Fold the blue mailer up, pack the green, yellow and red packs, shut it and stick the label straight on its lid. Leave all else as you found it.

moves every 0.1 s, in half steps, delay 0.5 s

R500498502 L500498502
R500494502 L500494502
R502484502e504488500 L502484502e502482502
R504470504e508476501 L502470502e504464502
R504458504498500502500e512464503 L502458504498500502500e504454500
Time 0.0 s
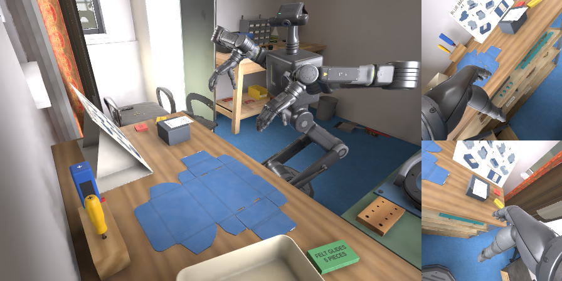C530 R516591532500600500403500474096t515488623i521606624m504606625r487607622l472604602e516543614 L560605459500600500597500526096t515512623i521394624m504394625r487393622l472396602e661553450

R502452504e514458503 L502450504e502456496
R500444502e516452503 L500442502e501456494
R500448502e514454501 L500448502e499458494
R500456502e512458501 L500456502e499460494
R498460502e510460501 L498460502e499462494
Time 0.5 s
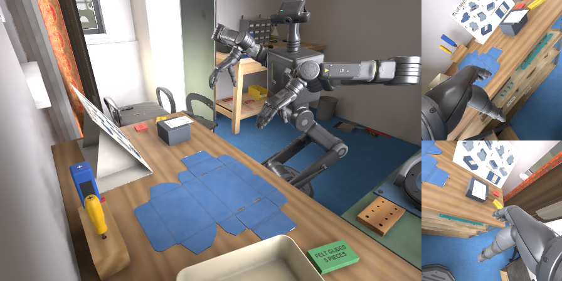C530 R516587532500600500403500474096t515488623i521606624m504606625r487607622l472604602e517540615 L560601458500600500597500526096t515512623i521394624m504394625r487393622l472396602e661550450

R498460502e510460501 L498460502e499462494
R498460502e510460499 L498458502e499464494
R498458502e510458499 L498454502e499464494
R500458502e510458499 L500456502e499464494
R500456502e508456499 L500456502e500460496
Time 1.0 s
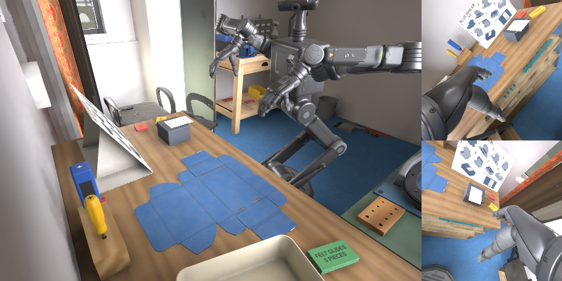C530 R517575532499600500403499474096t515488623i521606624m504606625r487607622l472604602e520528616 L560589459499600500597501526096t515512623i521394624m504394625r487393622l472396602e661539448

R498456502e508456499 L498456502e498458496
R498458502e508458499 L498456502e498458496
R498458502e506458497 L498458502e498460496
R498458502e506458497 L498456502e498458498
R498458502500500498500e506458497 L498456502e498458498
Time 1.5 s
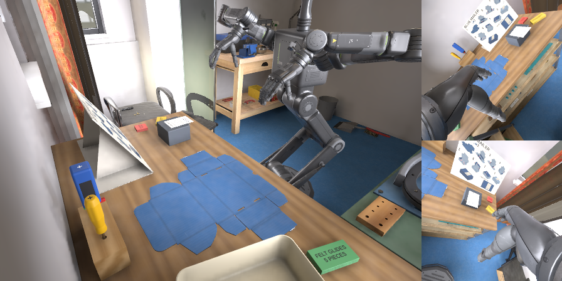C530 R517563532499600500403499474096t515488623i521606624m504606625r487607622l472604602e523517617 L560577459499600500597501526096t515512623i521394624m504394625r487393622l472396602e661529447

R498458502e504460498 L498458502500500498500e498456498
R498466502e502464496 L498466502e498456498
R498476502e500472496 L498476502e500460500
L498488504e502478500
hold
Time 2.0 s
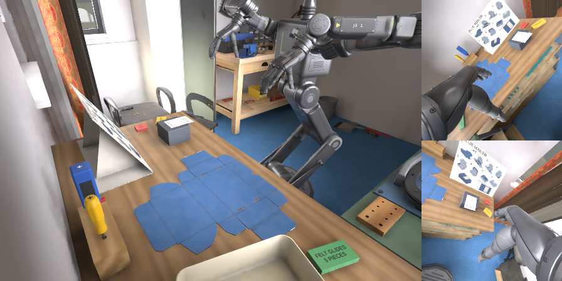C530 R516552532499600500403499474096t515488623i521606624m504606625r487607622l472604602e524506617 L560565459499600500597501526096t515512623i521394624m504394625r487393622l472396602e660518446

hold
hold
hold
L500496502
R502498502
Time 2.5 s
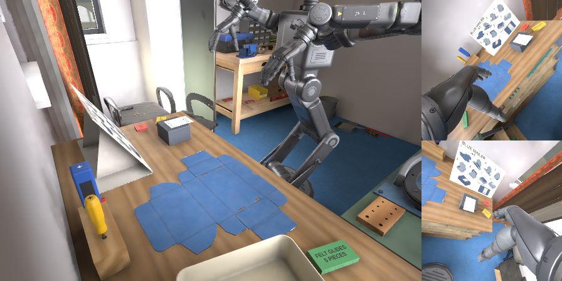C530 R516546532500600500403500474096t515488623i521606624m504606625r487607622l472604602e525498617 L560560459500600500597500526096t515512623i521394624m504394625r487393622l472396602e660508445

R506502499497500494500
R516508495493502487500
R523514490488502479500e496510500
R533518483483504471500e496510502
R542520480481506464500e494516503
R554518475476508454500e490526505
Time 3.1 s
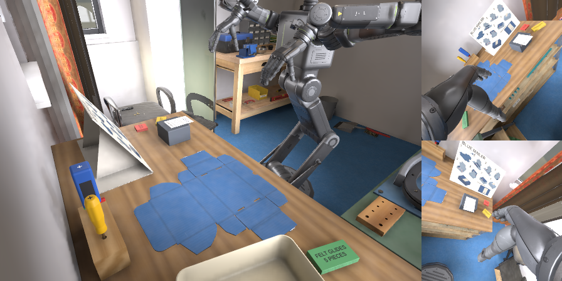C530 R516546532500600500403500474096t515488623i521606624m504606625r487607622l472604602e525498617 L560559459500600500597500526096t515512623i521394624m504394625r487393622l472396602e660509445

R562512470473512446500e491526507
R567506468470516438500e491528507
R571496466470522430500e489534511
R571480462469526422500e489538511
R567462460470532414500e489542513
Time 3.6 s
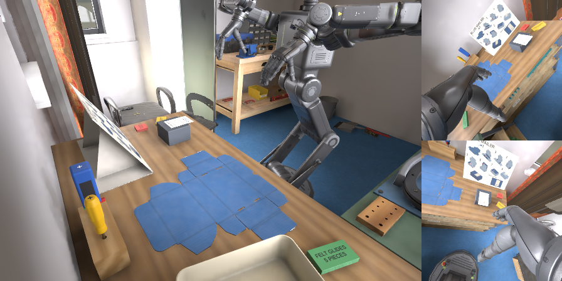C530 R526551526525596486405522476096t515488623i521606624m504606625r487607622l472604602e523501618 L560559459500600500597500526096t515512623i521394624m504394625r487393622l472396602e660509445

R557446459469538404500e489546515
R539430460473542398500e490550519
R515418465476544392500e492552519
R487414467480548383500e494554521
R457414472485552377500e496552518
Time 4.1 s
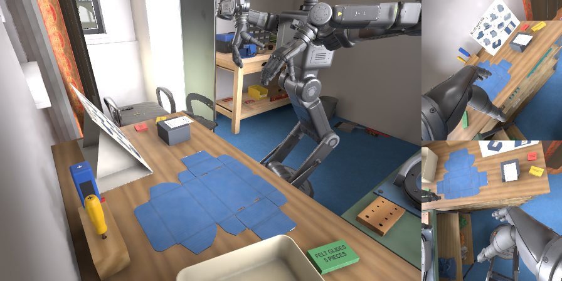C530 R546548515569557454430569480096t515488623i521606624m504606625r487607622l472604602e521509621 L560559459500600500597500526096t515512623i521394624m504394625r487393622l472396602e660509445

R426424480489552374500e498554518
R397442491492552370500e500560520
R372470501494550366500e502562522
R359496513496550364500
R351534523500550361500
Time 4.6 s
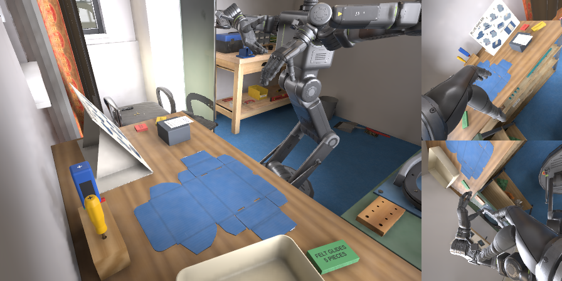C530 R550525503556474421509596475096t515488623i521606624m504606625r487607622l472604602e518522625 L560559459500600500597500526096t515512623i521394624m504394625r487393622l472396602e660509445

R356568533502548361500 L500498502
R371596544504548365500
R392618552506546369500e512550523
R417636558507544373500e514552523
R440648566507544379500
